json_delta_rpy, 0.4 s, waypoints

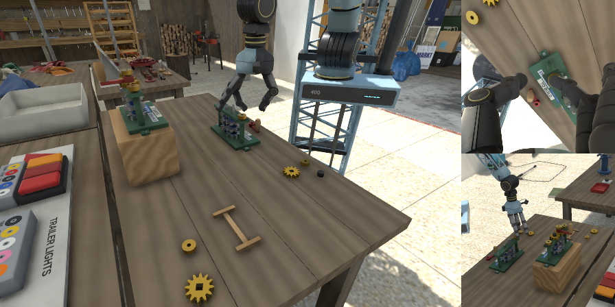R 458 -237 169, 0 0 -100, 26 -96 0, 36, tips 0 -30 175, 30 109 170, 0 29 178, -30 108 170. Base. Camera 1179 -36 436, -79 -31 -52, -36 93 -2

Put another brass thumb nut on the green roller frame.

{"arm": {"position": {"x": 35.3, "y": 143.0, "z": -32.2}, "rotation": {"roll": 0.1, "pitch": -0.1, "yaw": 16.0}, "grip": 0.27, "thumb": {"thumb_x": 0.0, "thumb_y": -3.6, "thumb_z": 1.0}, "index": {"index_x": 0.0, "index_y": 15.4, "index_z": -12.1}, "middle": {"middle_x": 0.0, "middle_y": 3.1, "middle_z": -0.2}, "ring": {"ring_x": 0.0, "ring_y": 16.4, "ring_z": -12.6}}, "base": {"forward": -0.2, "left": 0.0, "turn_left": 0.0}}
